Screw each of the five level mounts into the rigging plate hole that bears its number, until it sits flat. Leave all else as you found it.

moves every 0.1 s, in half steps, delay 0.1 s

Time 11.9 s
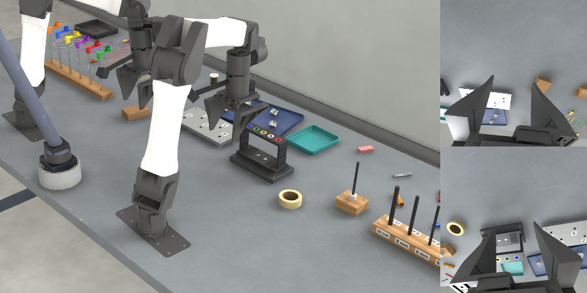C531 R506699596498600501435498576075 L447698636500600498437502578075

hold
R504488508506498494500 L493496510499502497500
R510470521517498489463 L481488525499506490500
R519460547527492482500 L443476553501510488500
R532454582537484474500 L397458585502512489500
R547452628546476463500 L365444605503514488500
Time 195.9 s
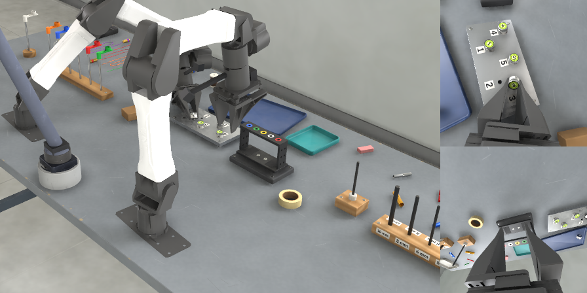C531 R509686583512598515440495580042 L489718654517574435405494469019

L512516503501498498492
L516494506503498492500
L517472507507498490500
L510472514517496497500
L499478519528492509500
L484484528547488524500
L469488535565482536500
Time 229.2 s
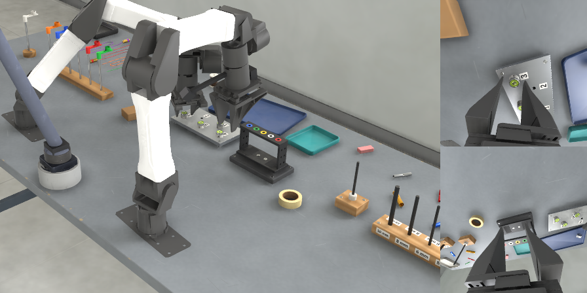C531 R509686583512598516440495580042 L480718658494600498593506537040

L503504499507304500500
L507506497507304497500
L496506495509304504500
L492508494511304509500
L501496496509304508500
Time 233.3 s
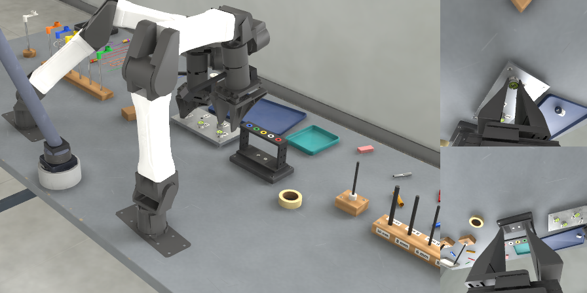C531 R509685583512598516440495580042 L480718658496600496551505586019

L541492486496688481500
L540492483496680481500
L529490486494644484500
L516490491496600488518
L511488495
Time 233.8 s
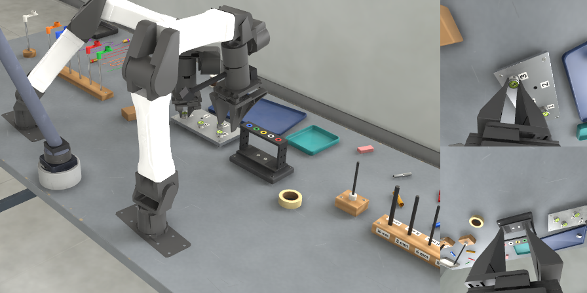C531 R509685583512598516440495580042 L480719658495600496599505509019

hold
hold
hold
L514484497
hold
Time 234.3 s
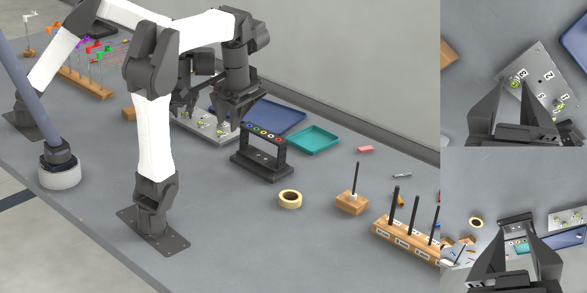C531 R509685583512598516440495580042 L480720658495600496599505485038

hold
L514474497499504487500
L516460498498502484500
L522432500499494476500
L529406507502482468500
L537412524507452464500
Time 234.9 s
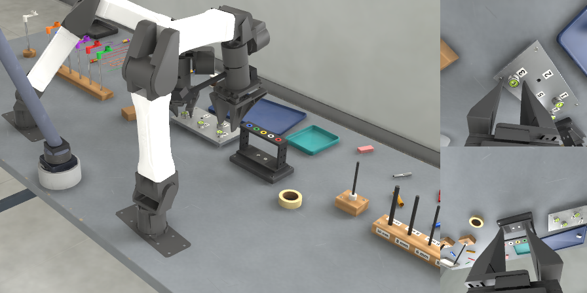C531 R509685583512598516440495580042 L480719658496600496599503484037

L545434544510420463500
L558460558508386462500
L569476566506360458500
L576492570501342455500
L577512568495336453500
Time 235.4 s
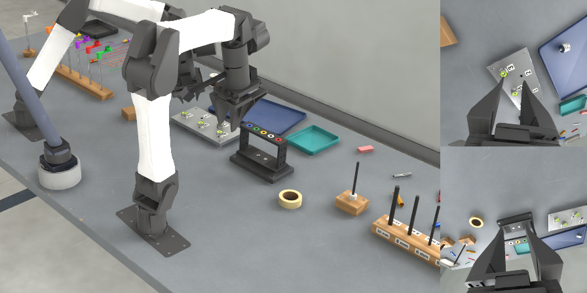C531 R509685583512598516440495580042 L485708662513599501597487522037

L576524563486334452500
L580524561482332447500
L589518564478332440500
L595510566473334432500
L599508568470338427500
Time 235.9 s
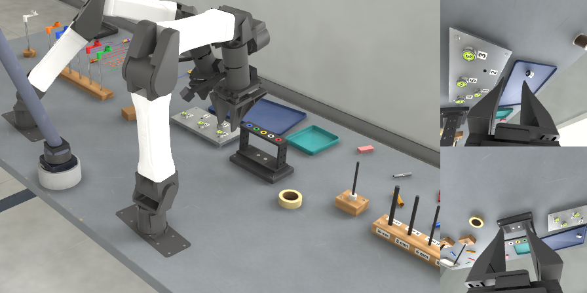C531 R509685583512598516440495580042 L497709672530594516538473588037

L596510569466344425500
L583524563468360433500
L565544558472382445500
L544558546480414465500
L525566534488444482500
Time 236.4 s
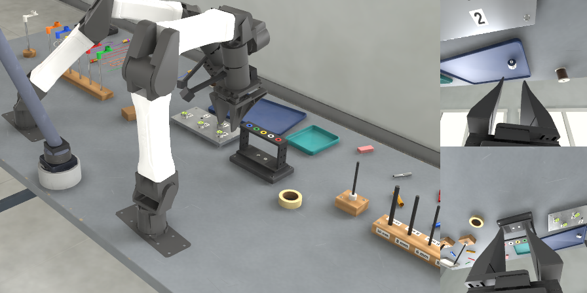C531 R509685583512598516440495580042 L509710683543584532453490588037

L512568522492468494500
L504560515
L502548511499488502500
hold
hold
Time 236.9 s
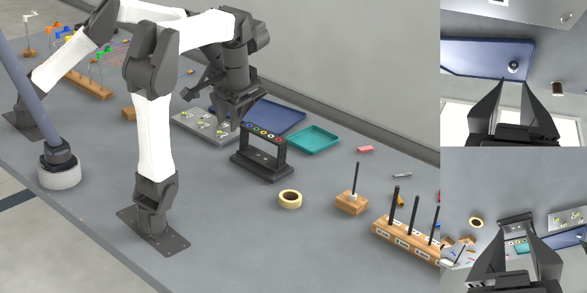C531 R509685583512598516440495580042 L512716685542583536436499577037

L501534513501494503500
hold
L499534512
hold
hold
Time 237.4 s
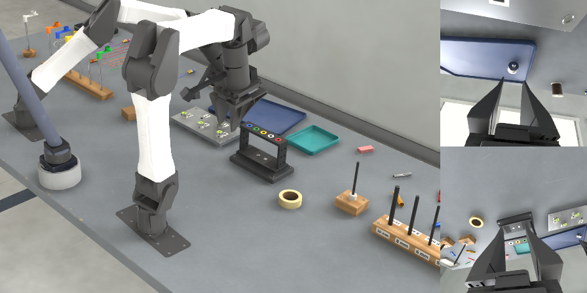C531 R509685583512598516440495580042 L512716686542583536435499576037

L507528507498498499500
L512526501496502495500
L513534499494504494500
L511544495493504496500
L508546496492504497500
L507542497
L506538499494502498500
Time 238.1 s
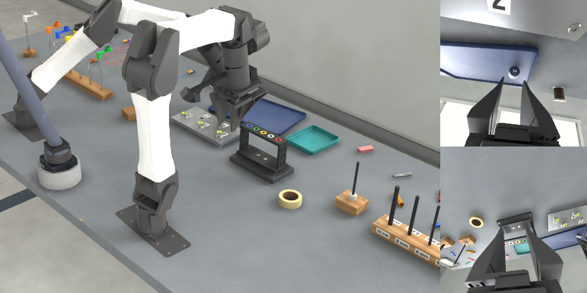C531 R509685583512598516440495580042 L513719685543584534436501577037

L503538499
hold
hold
hold
hold
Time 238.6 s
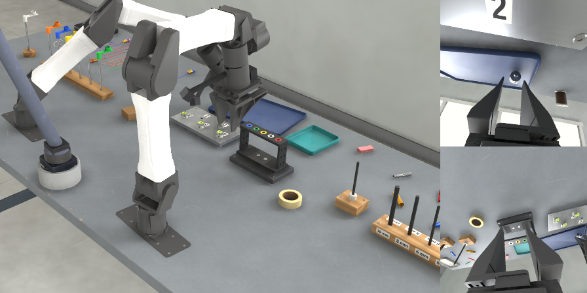C531 R509685583512598516440495580042 L513721684544583533437503577037

L497524501496504502500
L494522498497508505500
L491524499
L491524499496508507500
L490524501
hold
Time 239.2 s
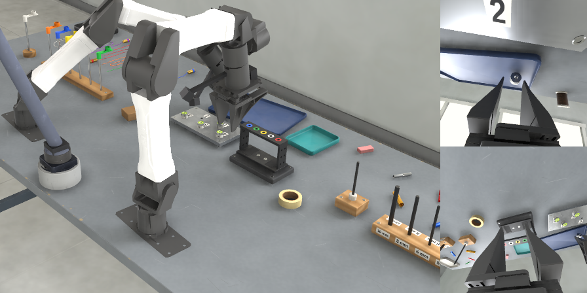C531 R509685583512598516440495580042 L513721684544584532438503579037

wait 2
L488524504
L488526504
hold
L489524505498502506500
L492520504
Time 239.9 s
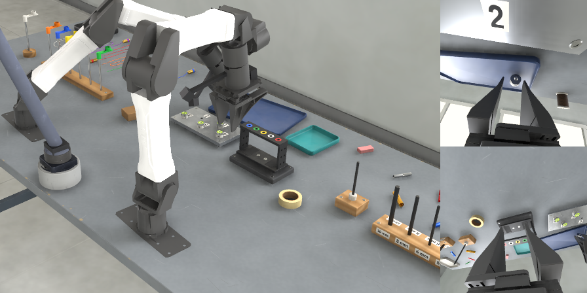C531 R509685583512598516440495580042 L513722683544584531439503579037

hold
hold
L492518504499502504479
hold
hold
hold
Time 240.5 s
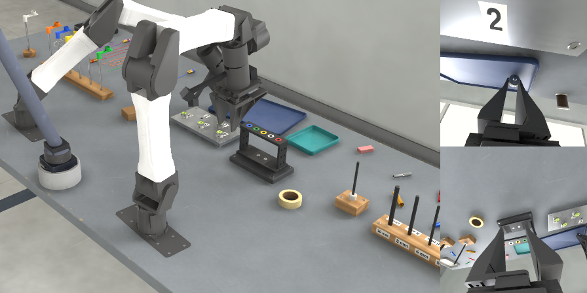C531 R509685583512598516440495580042 L512722683544584531439503579019

L497500505500502500500
L506466506500502493496
L503446507502498489500
L493438510501488491500
L471430504497466493500
L438422492491436496500
L392426481486402500500
L347436473485370504500
L316450466492350504500
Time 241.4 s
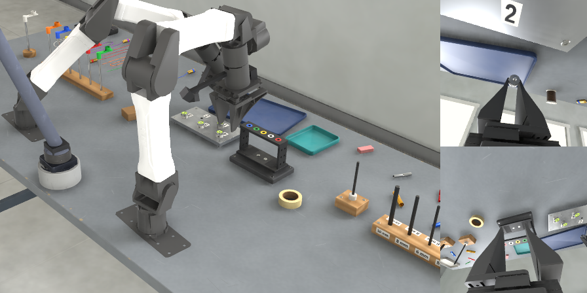C531 R509685583512598516440495580042 L508716683540585535426507567019

L299462459503344502500
L305472461515358503500
L325482467524384504500
L366504478525418509500
L407534488521448516500
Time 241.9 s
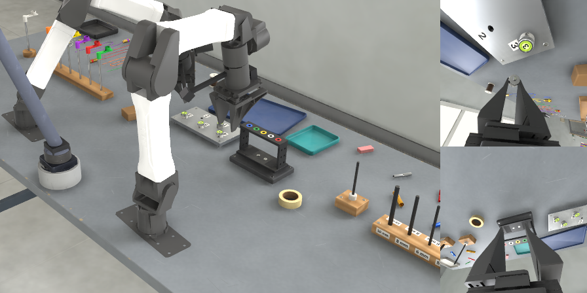C531 R509685583512598516440495580042 L478713675502587550400504498019

L438552495513472521500
L461550501509486518500
L476546503506492516500
hold
L483524501
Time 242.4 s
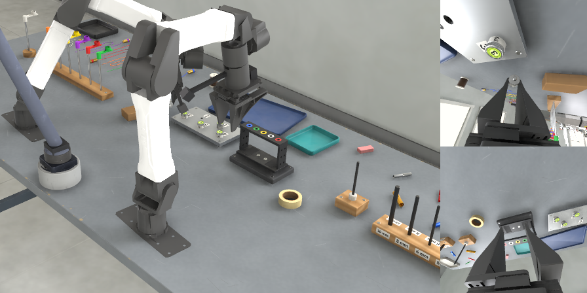C531 R509685583512598516440495580042 L468717673486583554403498477019

hold
hold
L493526503503504509500
L499538504502508511500
L499544504
L499544504502510511500
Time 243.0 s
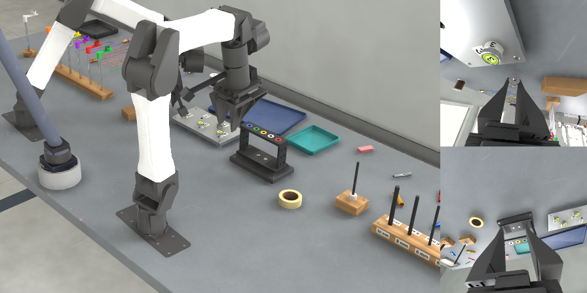C531 R509685583512598516440495580042 L467719673484582554403497477019

L502534504
L502526504
hold
L502526504502504504510
L501526503502504504505
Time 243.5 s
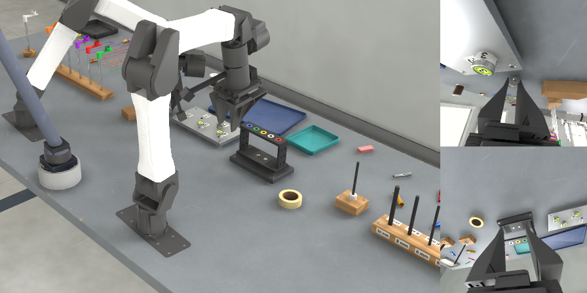C531 R509685583512598516440495580042 L467722673483582555402493480019

hold
hold
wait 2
L498526503501502506516
L496524502
hold
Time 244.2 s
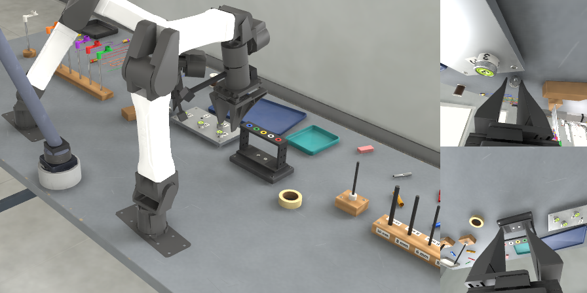C531 R509685583512598516440495580042 L468722673483582555402494480035

hold
L497518501499502504500
L500500493481500499500
L506482484460500492500
L518472476435500483500
L530462477415500472500
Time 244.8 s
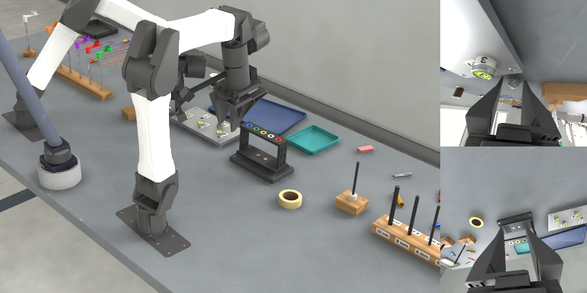C531 R509685583512598516440495580042 L467723673482584552402492479040

L527460475405502465500
L524458471401504460500
L524460471399506461500
L520468470399506464500
L522476478406506461500
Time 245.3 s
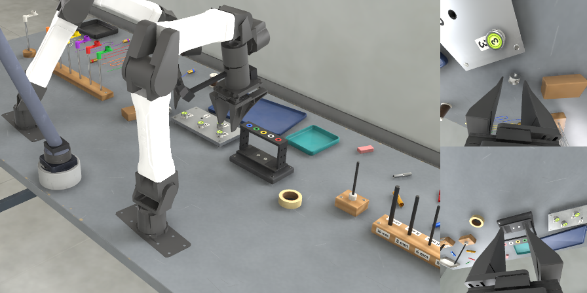C531 R509685583512598516440495580042 L467720673491599506403492477040

L527486492419502460500
L521506497436500469500
L513518502457498478500
L510518499
hold
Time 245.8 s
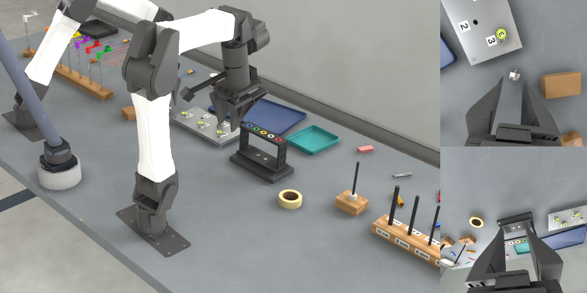C531 R509685583512598516440495580042 L468719673507593464403497476040

hold
hold
L502496482493506496500
L500482471495508497500
L495500465492508502500
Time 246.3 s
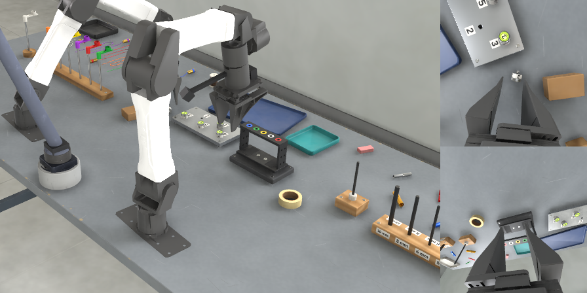C531 R509685583512598516440495580042 L469718673511591460403501476040

L490522469490506508500
L487532472488506511500
L484538477
L483540482488504514500
L485534483
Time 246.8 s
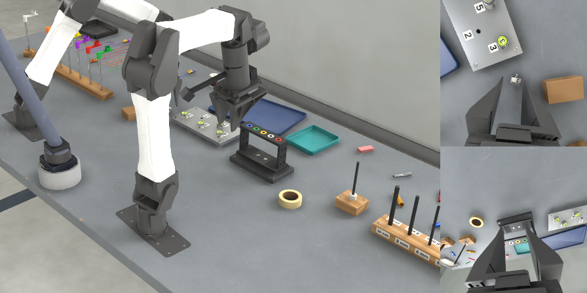C531 R509685583512598516440495580042 L469719670509590458402499478040

hold
hold
hold
L490514486492504504477
hold
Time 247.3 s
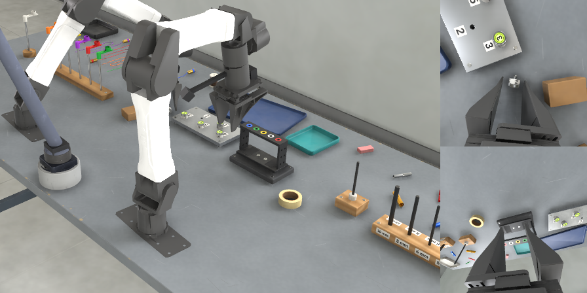C531 R509685583512598516440495580042 L469722670506590457403496478040

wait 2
L490514486492502504495
hold
L490510486
L496490488497502498500
L499470494503502495500
L494468508522496507500
L488470525544490524500
L487470534568486536500
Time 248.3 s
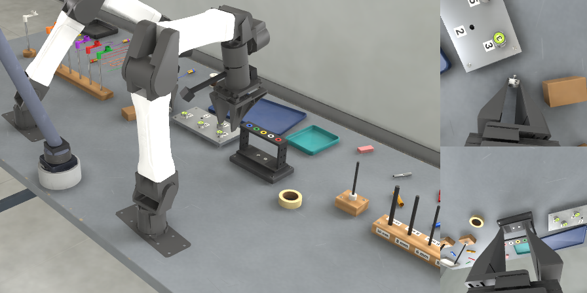C531 R509685583512598516440495580042 L469722670506590457402497478019

L489468538586482543500
L499464540600480538500
L502460540605480530500
L506462538607480516500
L508466534602482506500
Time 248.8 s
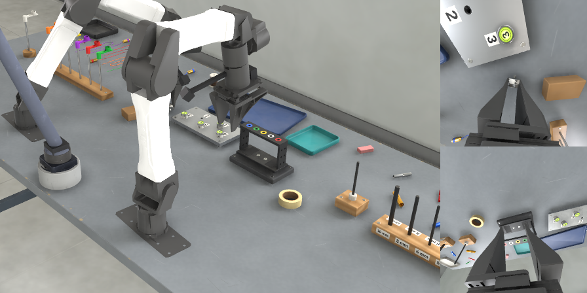C531 R509685583512598516440495580042 L469721673488599497405488471019

L507468522580486498500
L501472510557492495500
L493478507
hold
hold
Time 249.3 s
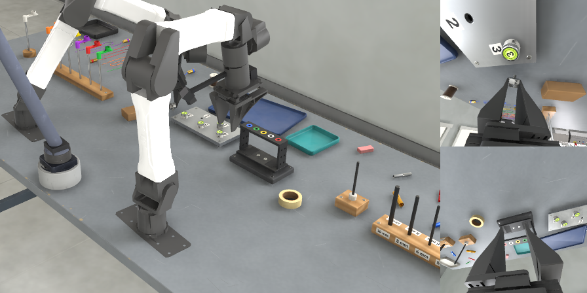C531 R509685583513598516440495580042 L470719672484592536406497465019

hold
L503488509508492491500
L503500509509488489500
L503504509509488489500
L503504509
